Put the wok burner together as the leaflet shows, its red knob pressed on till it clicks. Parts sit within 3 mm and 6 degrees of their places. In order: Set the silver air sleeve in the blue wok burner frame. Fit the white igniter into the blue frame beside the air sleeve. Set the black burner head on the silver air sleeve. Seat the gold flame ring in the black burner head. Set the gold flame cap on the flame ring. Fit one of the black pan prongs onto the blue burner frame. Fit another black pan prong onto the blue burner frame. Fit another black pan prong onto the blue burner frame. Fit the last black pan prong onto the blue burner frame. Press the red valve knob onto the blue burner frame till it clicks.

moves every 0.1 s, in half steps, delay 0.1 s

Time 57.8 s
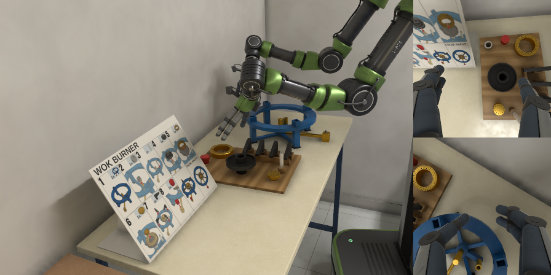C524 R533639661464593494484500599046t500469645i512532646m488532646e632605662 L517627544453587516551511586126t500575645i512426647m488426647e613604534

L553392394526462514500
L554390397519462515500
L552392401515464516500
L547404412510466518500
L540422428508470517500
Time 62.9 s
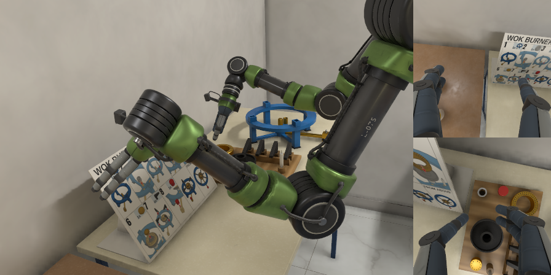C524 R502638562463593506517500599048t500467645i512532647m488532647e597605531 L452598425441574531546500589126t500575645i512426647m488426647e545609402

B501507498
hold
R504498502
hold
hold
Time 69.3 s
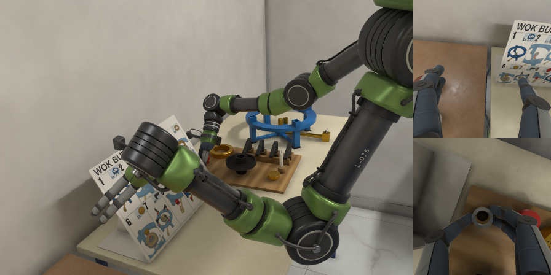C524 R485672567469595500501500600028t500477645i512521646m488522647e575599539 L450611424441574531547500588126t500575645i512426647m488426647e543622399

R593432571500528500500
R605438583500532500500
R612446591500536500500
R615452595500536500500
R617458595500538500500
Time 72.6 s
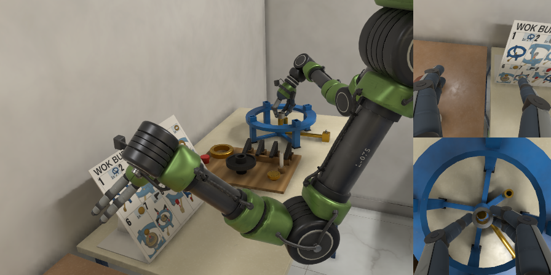C524 R574655642483595527584500554028t500477645i512521646m488522647e621615554 L450611424441574531547500588126t500575645i512426647m488426647e543622399

hold
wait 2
R499502497501500498500
R499506497502500496500
R497510497
R499512497
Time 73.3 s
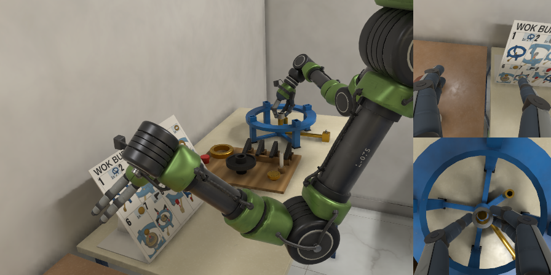C524 R573656642484595527584499554028t500477645i512521646m488522647e621615554 L450611424441574531547500588126t500575645i512426647m488426647e543622399

R499514497
R501514498
R502514496
R503514497
R503514497
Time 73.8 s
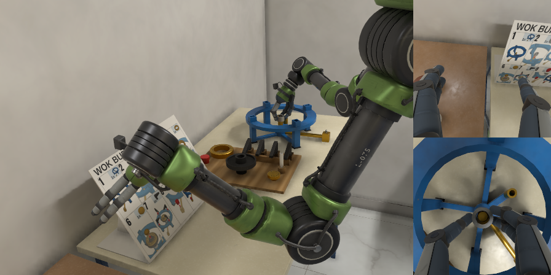C524 R573659642485595527584498554028t500477645i512521646m488522647e621615554 L450611424441574531547500588126t500575645i512426647m488426647e543622399

R503514499
R501514498
R501514498
R501514498
R501514498
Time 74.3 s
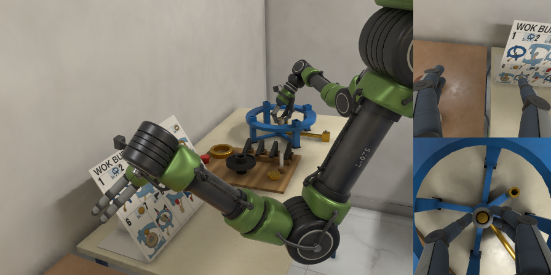C524 R573662642485595527584498554028t500477645i512521646m488522647e621615553 L450611424441574531547500588126t500575645i512426647m488426647e543622399

R501514498
R501514498
R501514498
R501514498
R502514496
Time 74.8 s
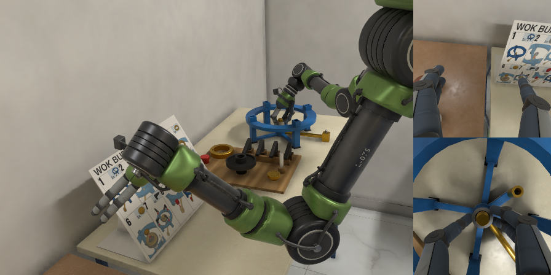C524 R573665642485595527584498554028t500477645i512521646m488522647e621615553 L450611424441574531547500588126t500575645i512426647m488426647e543622399

R502514496
R502514496
R503514499
R503510499
R503508499t500506498i500494498m500494498
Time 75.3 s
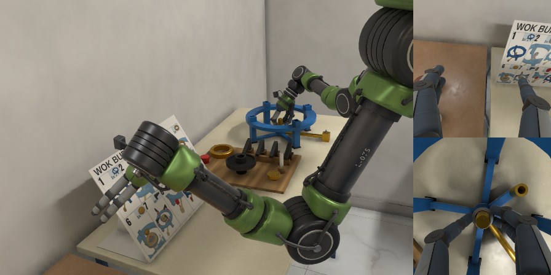C524 R573668642485595527584498554028t500477645i512521646m488522647e621615553 L450611424441574531547500588126t500575645i512426647m488426647e543622399

Rt500501500i500499500m500498500
R501500498t500499500i500501500m500501500
Rt500498500i500503500m500503500
Rt500497500i500504500m500504500
Rt500495500i500507500m500506500
Rt500495500i500507500m500506500
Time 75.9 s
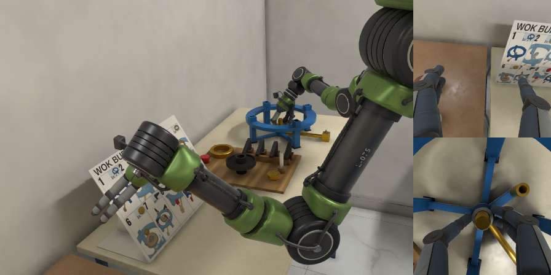C524 R573669642485595527584498554034t500474645i512524647m488525647e621615553 L450611424441574531547500588126t500575645i512426647m488426647e543622399

Rt500496500
hold
hold
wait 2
R501476498
R501452494t500503501i500496500m500496500
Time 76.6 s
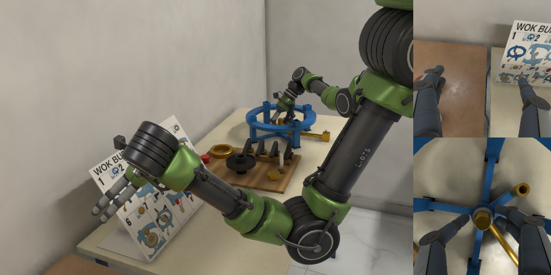C524 R573669642485595527584498554045t500469645i512531647m488531647e621615553 L450611424441574531547500588126t500575645i512426647m488426647e543622399

R498420479501502498500t500504501i500495500m500495500
R494400460499502497500t500504500i500495500m500495500
R489398429495504496500t500505500i500495500m500495500
R484408400494506495500t500502500i500499500m500499500
R480430376490508493500t500505499i500497499m500497499
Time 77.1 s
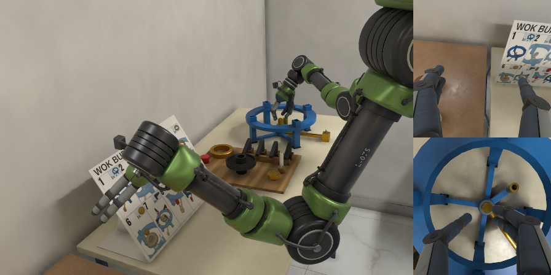C524 R572654636486595527585498553034t500474646i512525647m488525647e621617550 L450611424441574531547500588126t500575645i512426647m488426647e543622399

R479450363490508493500t500503500i500497500m500497500
R476468355488508492500t500504499i500497499m500497499
R476482350488510492500t500507498i500495499m500494499
R476492350488510492500t500501500i500499500m500499500
R477500349488510492500t500498501
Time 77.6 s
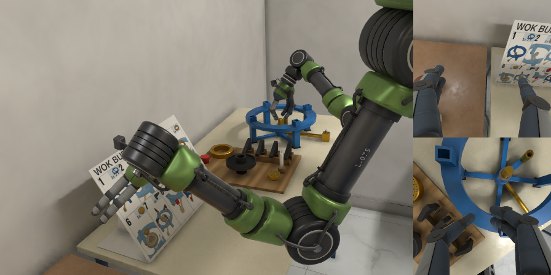C524 R568646610492597521588497548023t500480644i512521646m488520646e621624536 L450611424441574531547500588126t500575645i512426647m488426647e543622399

R477504349488508492500m500502501
R476506350488508492500
R476508350488510492500
R476508350488510492500
R475508352487510494500
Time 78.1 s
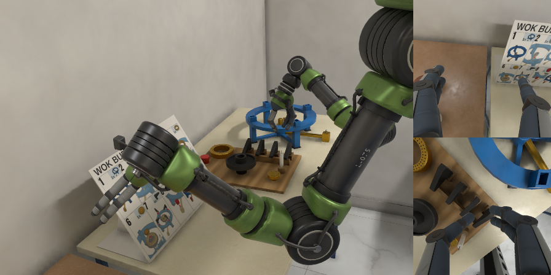C524 R562648579499599514590495542027t500477645i512521646m488522647e625630516 L450611424441574531547500588126t500575645i512426647m488426647e543622399

R477508358487508494500
R482506375489508495500
R487506399491506496500
R492502435
R497502463
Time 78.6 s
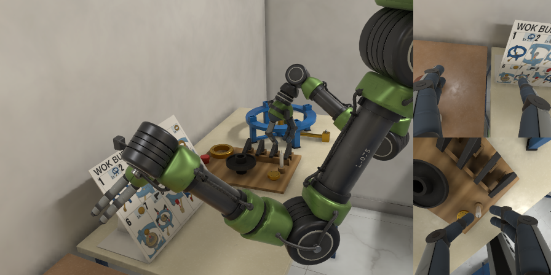C524 R559649556503600508592494538027t500477645i512521646m488522647e630632507 L450611424441574531547500588126t500575645i512426647m488426647e543622399

hold
hold
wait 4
R504500502
R503500503
hold
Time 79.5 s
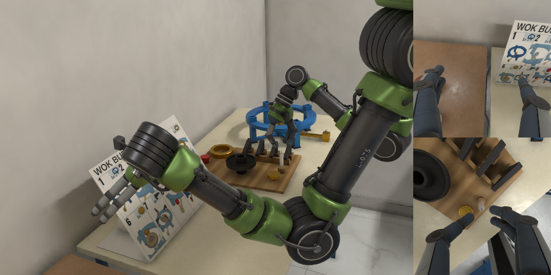C524 R558649554503600507592494538027t500477645i512521646m488522647e630632506 L450611424441574531547500588126t500575645i512426647m488426647e543622399

hold
hold
R501520498
R502542496
R502556496
R503556497
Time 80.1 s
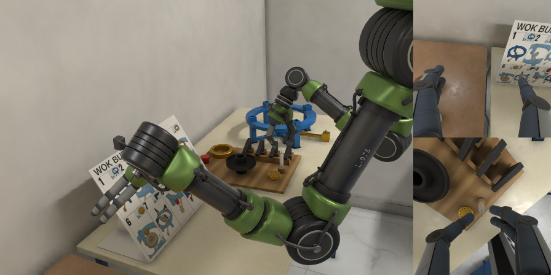C524 R558652554503600507592494538027t500477645i512521646m488522647e632632505 L450611424441574531547500588126t500575645i512426647m488426647e543622399

R503546499
R503534499499500502500
R502522501
hold
R502504501
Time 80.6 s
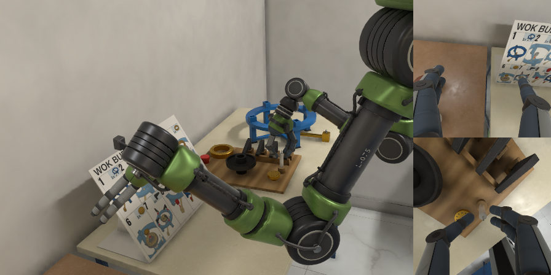C524 R558660554503600507592495538027t500477645i512521646m488522647e634632503 L450611424441574531547500588126t500575645i512426647m488426647e543622399

Rt500504500i500497500m500496500
Rt500505500i500496500m500495500
Rt500505500m500495500
Rt500505500i500496500m500495500
Rt500505500i500496500m500495500
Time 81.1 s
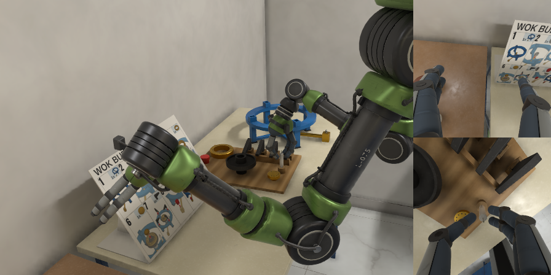C524 R558661554503600506592495538019t500482645i512518646m488518647e634632503 L450611424441574531547500588126t500575645i512426647m488426647e543622399

Rt500505500i500496500m500495500
Rt500505500i500496500m500495500
Rt500505500i500496500m500495500
Rt500505500i500496500m500495500
Rt500500499i500501500m500494500
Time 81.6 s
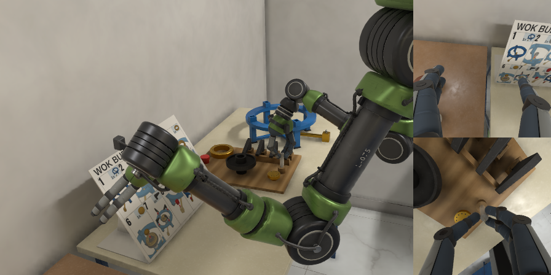C524 R558661554503600506592495538006t500488646i512513646m488511647e634632503 L450611424441574531547500588126t500575645i512426647m488426647e543622399

Rt500503499i500499500m500498499
Rt500507497i500495498m500496498
Rt500509496i500493497m500496497
hold
Rt500507497m500495498
